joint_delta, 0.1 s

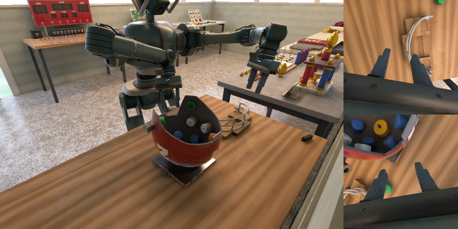R joints 107 18 -108 131 -110 91 -30, 367 -70 161, 50 -17 -85, -55 -82 -16, 54. L joints 98 42 -85 77 -77 95 -59, 537 220 246, -2 -20 -98, -99 13 0, 40. Torso joints 322. Base. Camera 1020 -420 556, -75 41 -51, 48 88 0

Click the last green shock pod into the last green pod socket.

R467384460462428494484500 L509558483528455525463499 B500500500
